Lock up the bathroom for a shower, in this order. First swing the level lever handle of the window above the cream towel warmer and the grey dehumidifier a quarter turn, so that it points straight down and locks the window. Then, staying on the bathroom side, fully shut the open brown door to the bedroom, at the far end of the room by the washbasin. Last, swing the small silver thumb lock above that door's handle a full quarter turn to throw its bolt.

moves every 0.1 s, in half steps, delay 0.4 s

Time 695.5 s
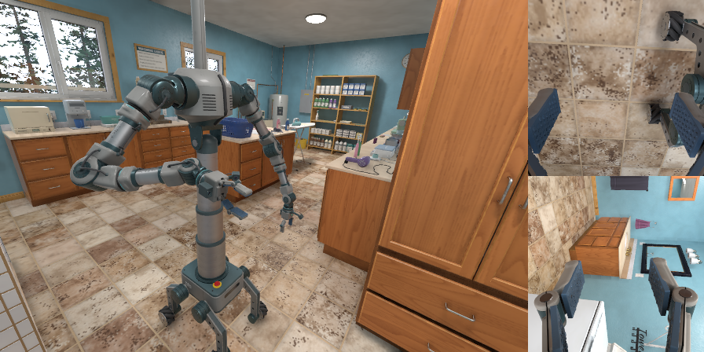C520 R493565373579518441514402490060e369562409 L547697550500600499443499418096e515570567

B512499500
B507499500
B503499500
B503499500
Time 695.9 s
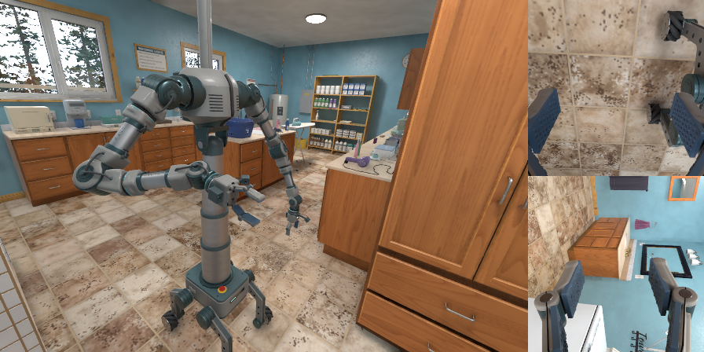C520 R501565366579518441514402490060e377562401 L554697543500600499443499418096e523570559

B506499500
B511498500
B516496500
B520495500
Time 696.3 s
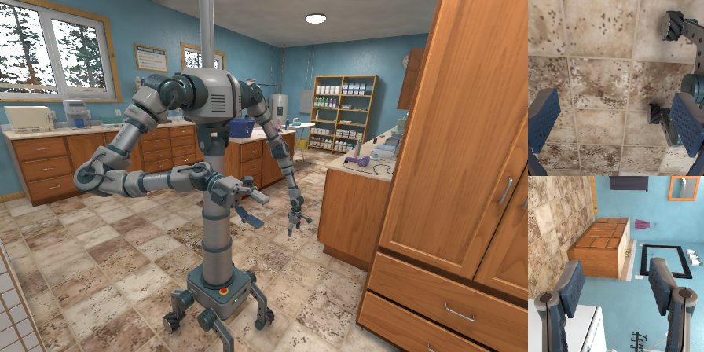C520 R503564364579518441514402490060e380562399 L556697541500600499443499418096e526570557

B525494500
B530493500
B534493500
B538492500
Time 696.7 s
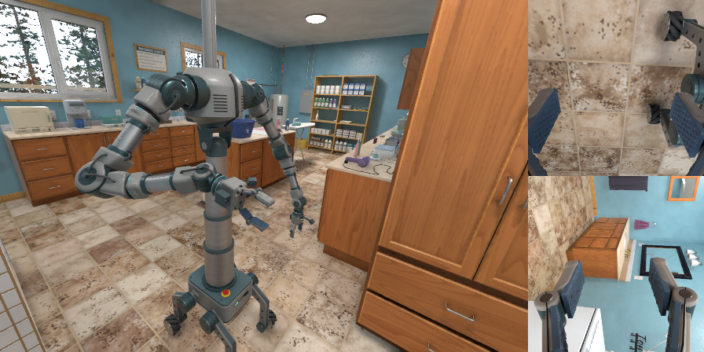C520 R507564360579518441514402490060e383562396 L560697537500600499443499418096e529570553

B542491500
B545490501
B549489501
B553488500
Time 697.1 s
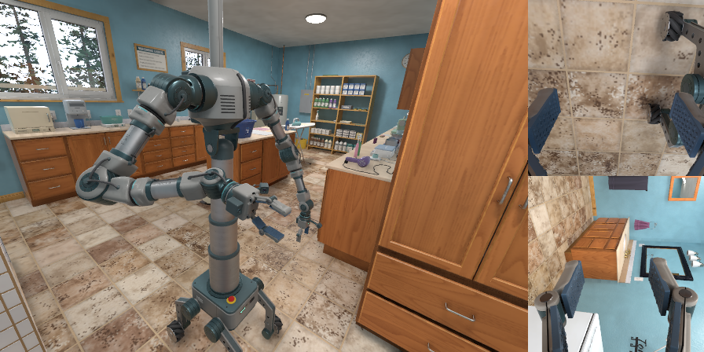C520 R516564350579518441514402490060e392562386 L570697527500600499443499418096e538570544

B556487500
B559487500
B561487500
B564486501
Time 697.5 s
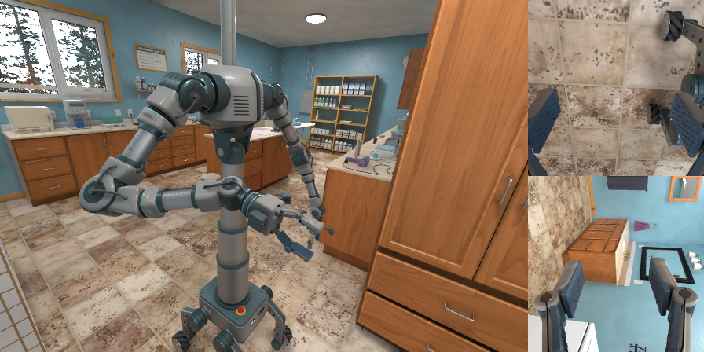C520 R530564335579517441514402490060e406562371 L584697512500600499443499418096e552570529

B566485501
B567485500
B569485500
B571484500
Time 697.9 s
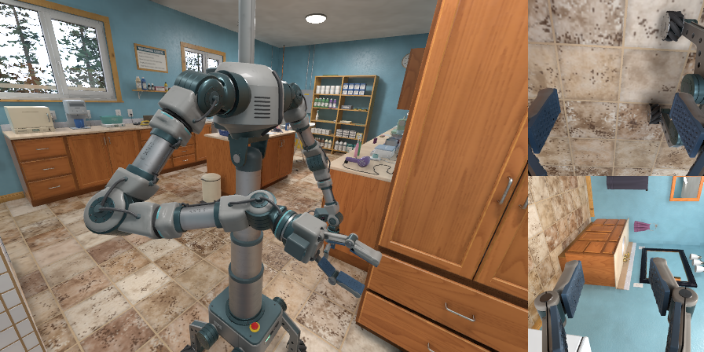C520 R549564315579518442514402490060e424562352 L602697492500600499443499418096e569570510

B572484500
B572484501
B572484501
B573484500
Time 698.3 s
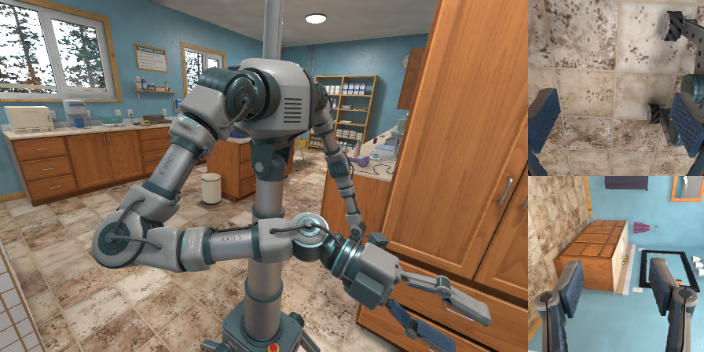C520 R570564292579518442514402490060e444562329 L623697469500600499443499418096e590570488

B573484500
B572484501
B571484501
B569484500
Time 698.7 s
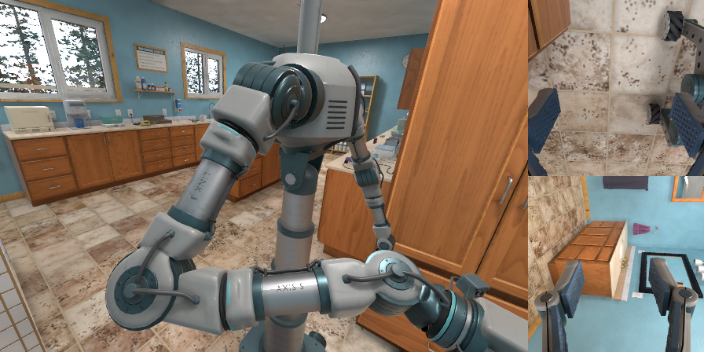C520 R592564268579518442514402490060e467562305 L645697446500600499443499418096e612570464

B568484500
B567485500
B565486500
B562487501
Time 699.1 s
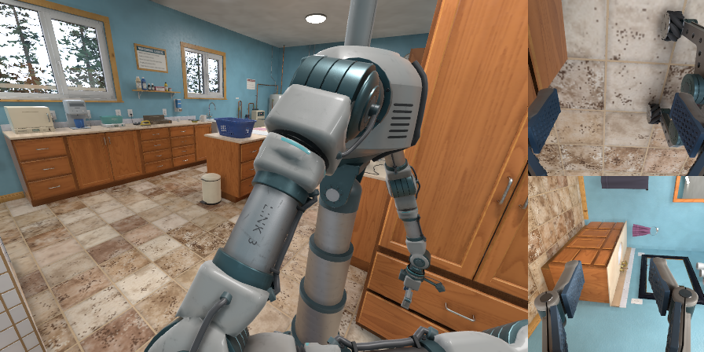C520 R614565244579518442515402490060e489562282 L667697422500600499444499417096e634570441

B560487501
B557487500
B554488500
B550489500
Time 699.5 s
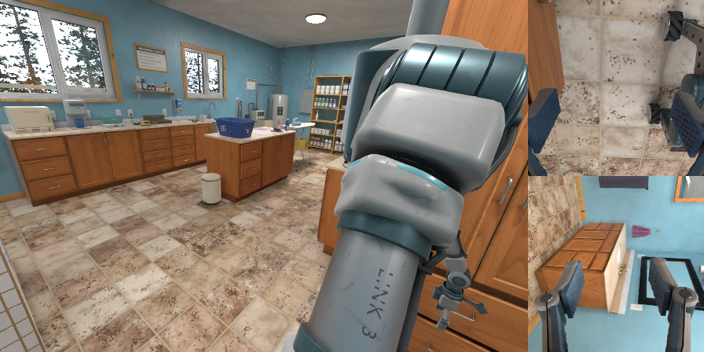C520 R635565222579518442514402490060e509562260 L687697400500600499444499417096e654570418

B547489500
B543490500
B539491501
B535492501
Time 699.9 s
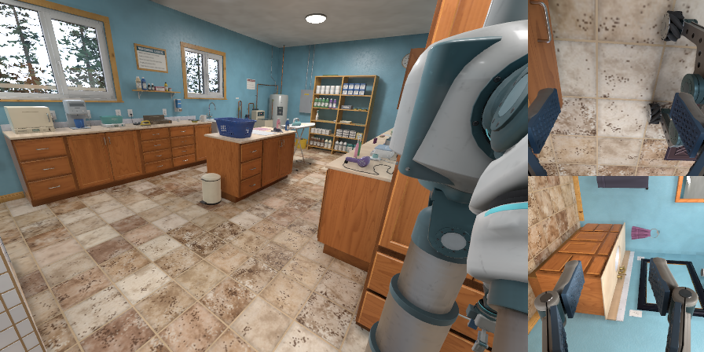C520 R652565204580518442514402490060e527562241 L705697382500600499444499417096e672570400

B531493500
B527494500
B523495500
B518496500
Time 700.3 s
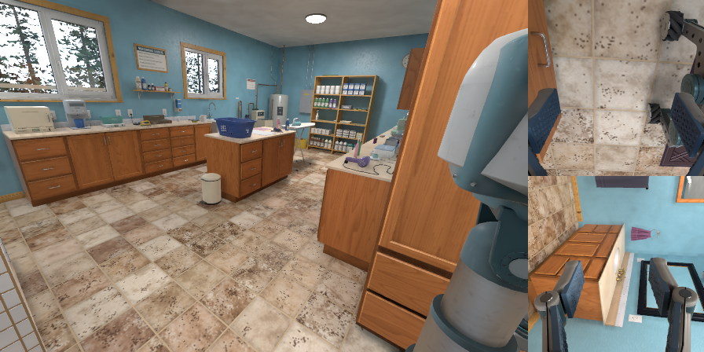C520 R665565190580518442515402490060e541562226 L717697368500600499444499417096e685570385

B513498500
B508499500
hold
B502499500
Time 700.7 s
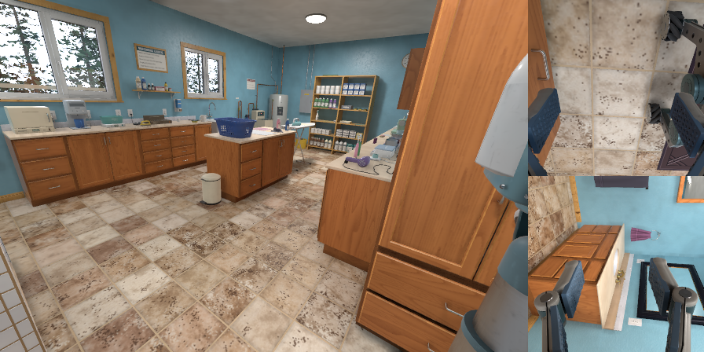C520 R673565182580518442515402490060e549562217 L725697360500600499444499417096e694570376

B504499501
B507499501
B511499501
B514498502
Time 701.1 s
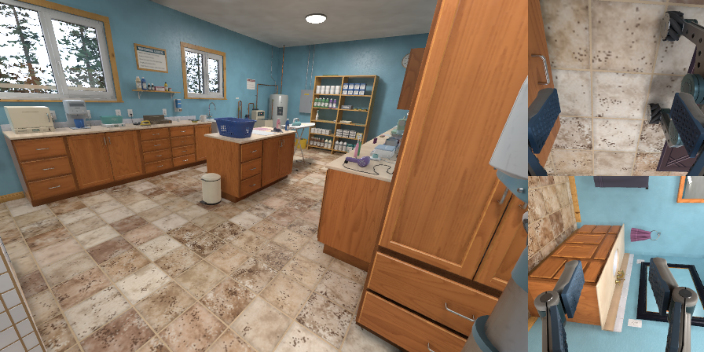C520 R675565180580518442514402490060e552562214 L727697358500600499444499417096e697570373

B517497503
B521497503
B525497503
B528497504
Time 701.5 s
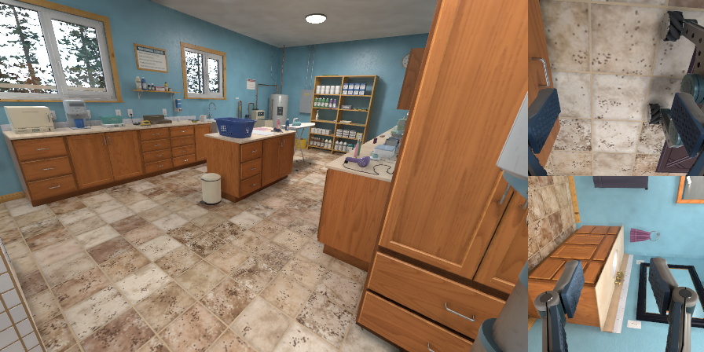C520 R678564178580518442514402490060e555562212 L730697356500600499444499417096e699570371

B531496504
B533496505
B536496505
B540495505
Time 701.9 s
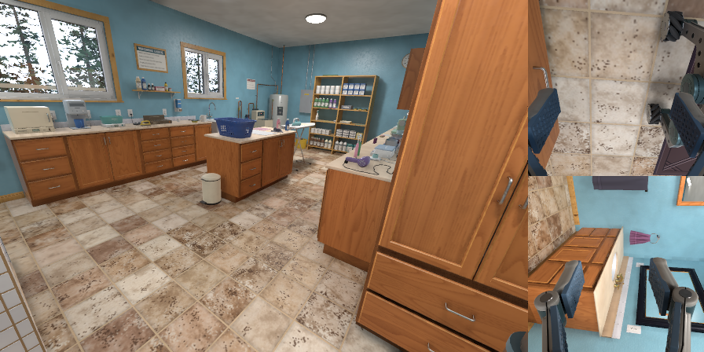C520 R685564173580517443514402490060e563562205 L736697351500600499445499417096e705570366

B543494506
B545494507
B548494507
B551494507
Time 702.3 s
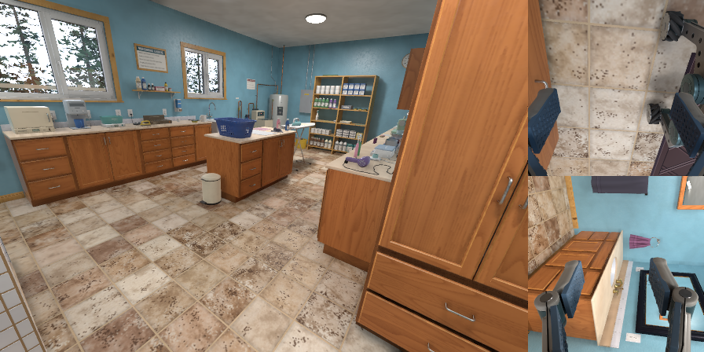C520 R700564163581518444515402490060e575562195 L748697342500600499446499416096e715570358

B553493507
B555493507
B558493508
B560493509
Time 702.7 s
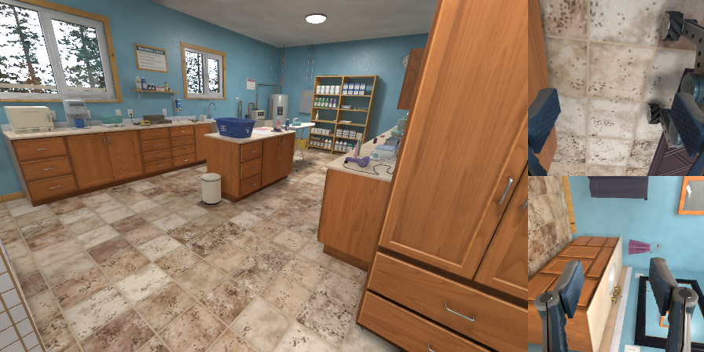C520 R719564151582518446515402491060e592562181 L763697331500600499448499415096e729570346

B562492509
B563492509
B565492509
B567492509
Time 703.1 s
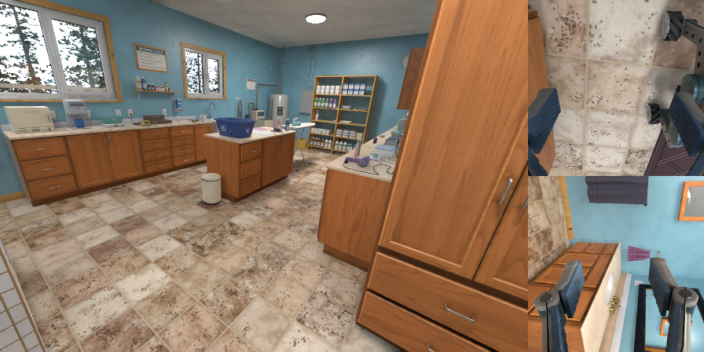C520 R741564137584518448515402491060e614562164 L781697318500600499450499413096e747570333

B569491509
B570491510
B571492510
B572492510
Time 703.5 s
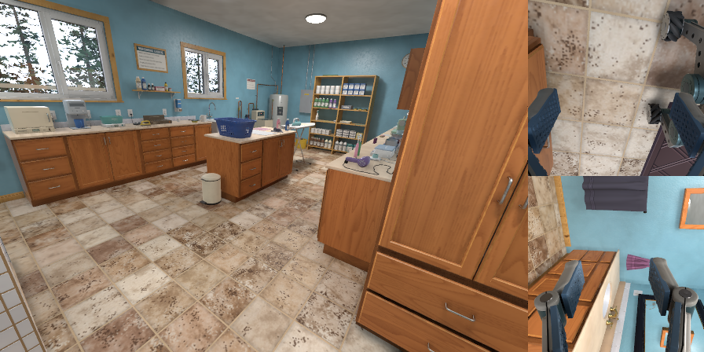C520 R767564122585518450515402491060e639562146 L802697304500600499452499412096e767570318

B574491510
B574491510
B574491510
B575490511
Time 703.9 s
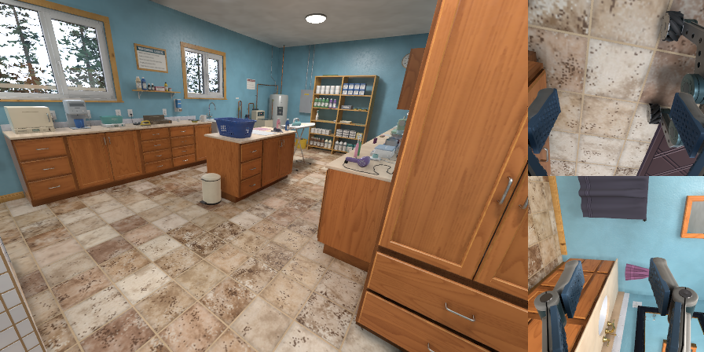C520 R797565106586518453516402492060e667562126 L826697289501600499455499411096e790570302

B576490511
B575491510
B575491510
B575491511
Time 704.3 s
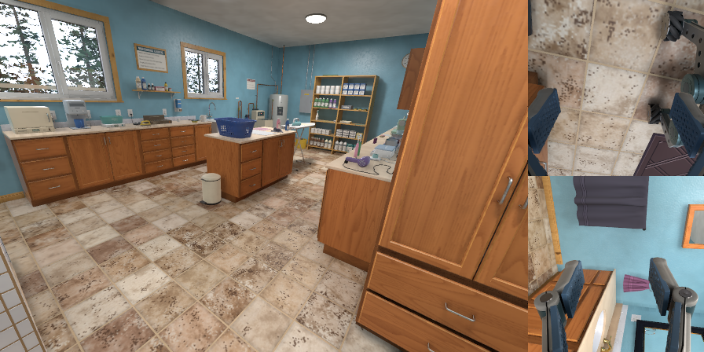C520 R828565090588518456516402492060e697562107 L851697274500600499458499409096e815570287

B574491511
B575491510
B575491510
B573491510
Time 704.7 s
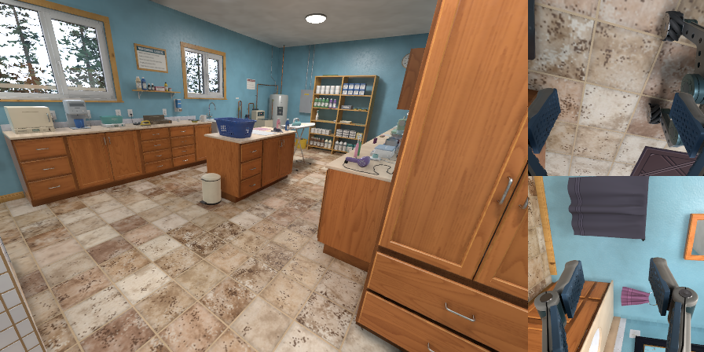C520 R860565075589518458516402493060e729562087 L877697260501600499461499408096e841570271

B572491510
B571491510
B569492510
B568492510
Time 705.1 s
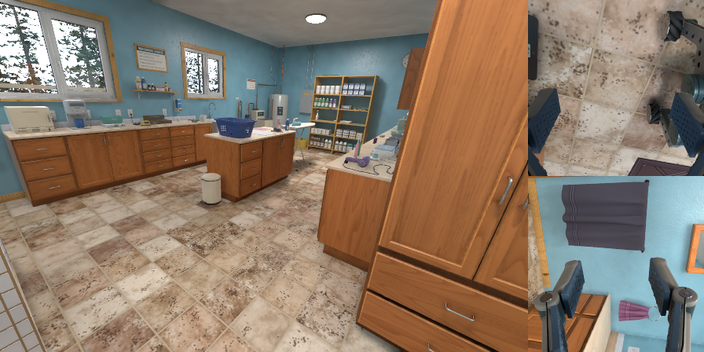C520 R893565062591518461516402493060e761562069 L904697247501600499464499407096e867570257

B567492509
B566492509
B564492509
B562492509
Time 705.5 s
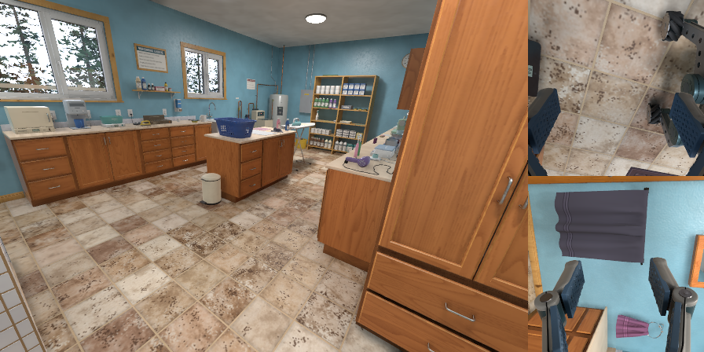C520 R924565050592518464517402494060e793562053 L929697235501600499467499406096e893570244

B559493508
B557493508
B555493508
B553493507
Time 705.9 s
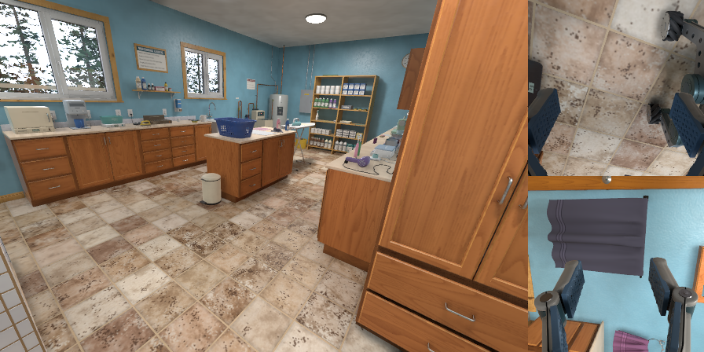C520 R949565040593518466517402494060e822562039 L950697226501600499469499405096e917570232

B550494507
B547494507
B545494506
B543494506
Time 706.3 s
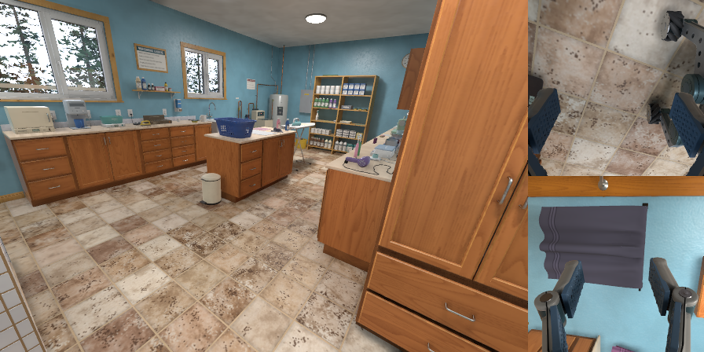C520 R978564031593518469517402495060e848562028 L974697216501600499472499404096e938570223

B539495505
B536496505
B533496505
B530496504
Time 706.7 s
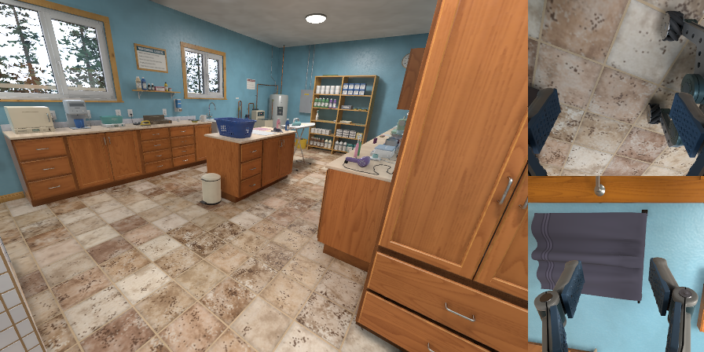C520 R999564025594518471517402495060e869562018 L991697210501600499473499404096e955570216

B527496503
B524497503
B521498503
B517498503
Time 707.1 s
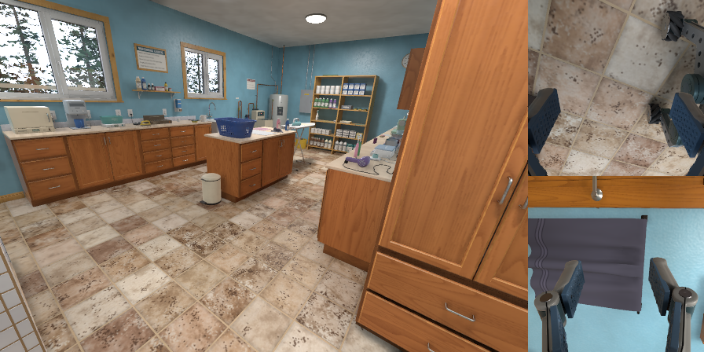C520 R999565020594518472517402495060e886562012 L999697205501600499475499403096e969570210

B514498502
B510499501
B507499501
hold
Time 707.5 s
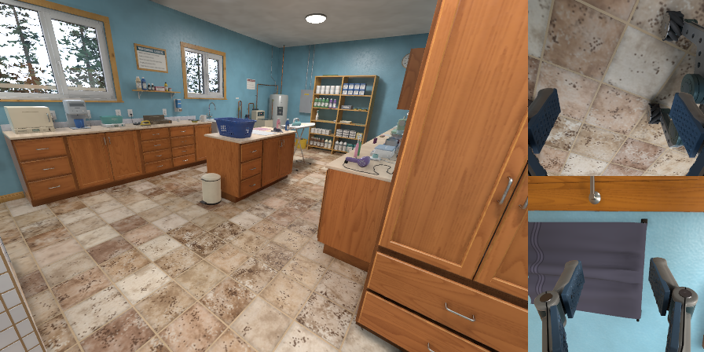C520 R999565017595518473517402495060e897562007 L999697202501600499476499403096e978570207

hold
hold
hold
hold
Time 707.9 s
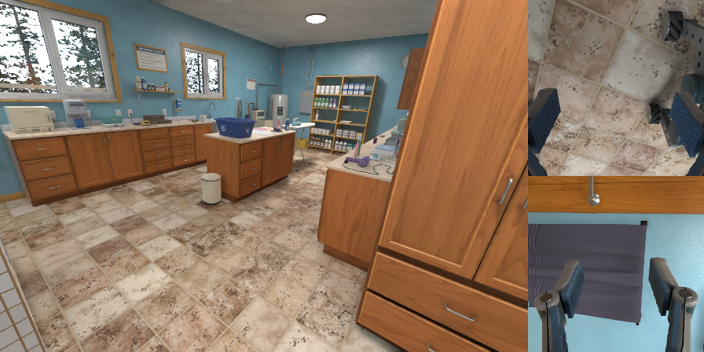C520 R999565016595518473517402496060e902562005 L999697201501600499476499403096e982570205

hold
R498500501 L498498501
R498504501e501510502 L498504501e496510499
R496514501e501520504 L498514501e492522500
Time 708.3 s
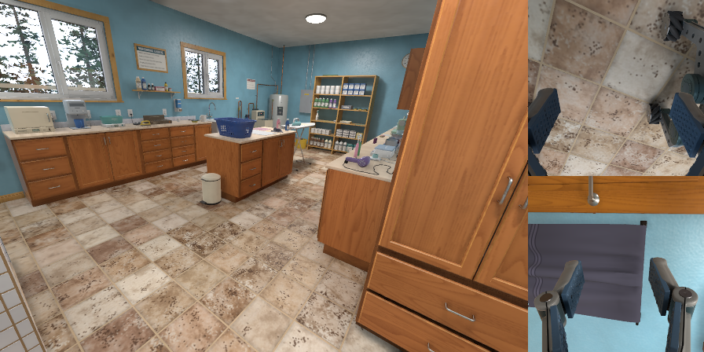C520 R999564016595518474517402496060e903562005 L999697201501600499476499403096e983570205

R498522501e501530504 L498524501e492530500
R498528501e501536504 L500530500e494538500
R498536501e499542504 L498538501e492544496
R498546501e498546507 L498544501e495550483
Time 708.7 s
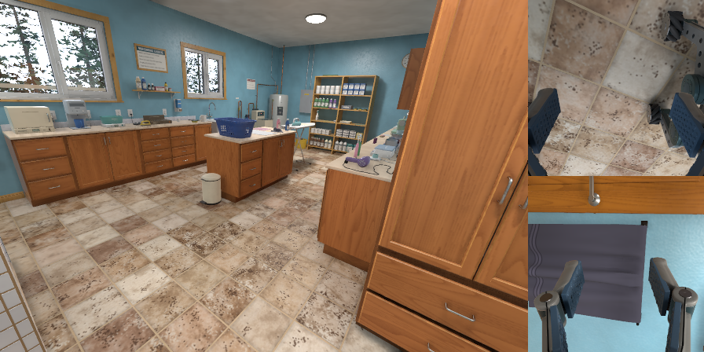C520 R999566016595518473517402496060e903562006 L999698201501600499476499403096e982571205

R498550499e497548509 L499548498e499554469
R497546499e498546507 L499546498e499550475
R498540499e501544502 L498540501e498544492
R498536501e501542502 L499538502e498542501
